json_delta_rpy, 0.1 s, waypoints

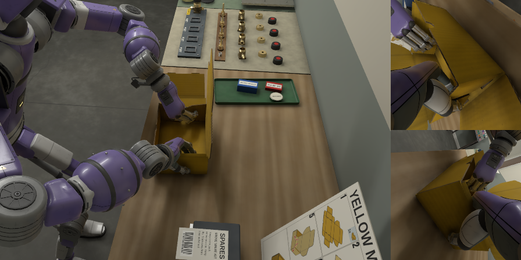R 531 -101 30, 54 10 -84, -11 99 4, 15, tips 16 35 123, 21 66 125, 5 64 125, -13 64 121. L 517 107 33, 58 38 -72, -29 92 25, 0, tips 13 -39 124, 22 -52 126, 3 -51 124, -12 -50 120. Base. Camera 604 -723 813, -5 70 -71, 100 9 1

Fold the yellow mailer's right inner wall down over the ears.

{"right": {"position": {"x": 1.6, "y": 4.2, "z": -2.0}, "rotation": {"roll": -6.1, "pitch": -0.8, "yaw": -4.4}, "grip": 0.02, "thumb": {"thumb_x": 0.3, "thumb_y": 3.3, "thumb_z": -0.9}, "index": {"index_x": 0.0, "index_y": -0.8, "index_z": -0.2}, "middle": {"middle_x": 0.0, "middle_y": -0.5, "middle_z": -0.2}, "ring": {"ring_x": 0.0, "ring_y": -0.9, "ring_z": 0.0}}, "left": {"position": {"x": 1.3, "y": 3.7, "z": -8.6}, "rotation": {"roll": 0.6, "pitch": -0.8, "yaw": 0.0}, "thumb": {"thumb_x": 6.0, "thumb_y": -30.7, "thumb_z": -14.4}, "index": {"index_x": -2.7, "index_y": 20.6, "index_z": -9.6}, "middle": {"middle_x": 1.1, "middle_y": 5.8, "middle_z": -3.0}, "ring": {"ring_x": 0.1, "ring_y": 0.4, "ring_z": -0.2}}, "base": {"forward": 0.5, "left": -0.4, "turn_left": 0.0}}
